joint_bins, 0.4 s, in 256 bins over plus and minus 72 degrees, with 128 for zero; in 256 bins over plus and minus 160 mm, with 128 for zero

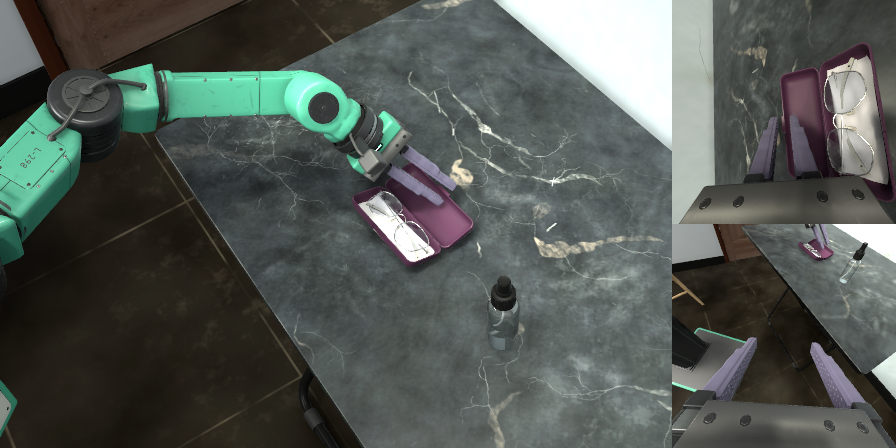R joints 58 35 -39 93 105 -91 127, 485 -38 129, -15 75 -64, 98 22 2, 80. L joints 76 87 -98 59 -50 34 -100, 519 586 34, 67 8 -74, -56 -60 -57, 17. Torso joints 608. Camera 705 -246 1064, -24 57 -78, 96 25 -12

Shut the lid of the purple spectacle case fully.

128 128 128 128 128 128 128 255 128 128 128 127 128 129 128 47 128
